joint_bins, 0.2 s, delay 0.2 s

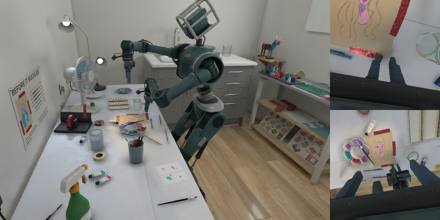R joints 98 20 -85 86 -82 98 -113, 478 -52 287, 0 0 -100, 0 -100 0, 110. L joints 57 0 -88 94 48 -94 90, 354 -88 38, 16 0 -99, -2 -100 -1, 20. Torso joints 369. Base. Camera 580 1309 685, -23 -88 -42, -97 24 3

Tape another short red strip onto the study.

128 128 128 128 128 128 128 255 128 151 137 142 145 124 117 47 128 128 128 128
